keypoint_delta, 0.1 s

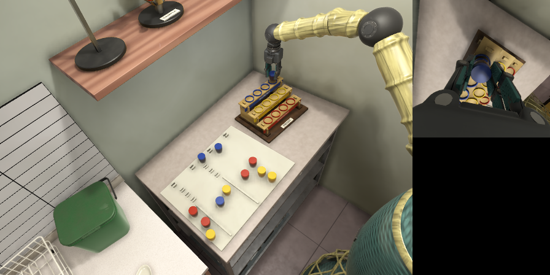R 209 919 1134, 1 100 0, 82 0 -57, 36. Base. Camera 1123, -13 77 62, 99 16 0

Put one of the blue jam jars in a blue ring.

R502508501503499497496499502 B500500500
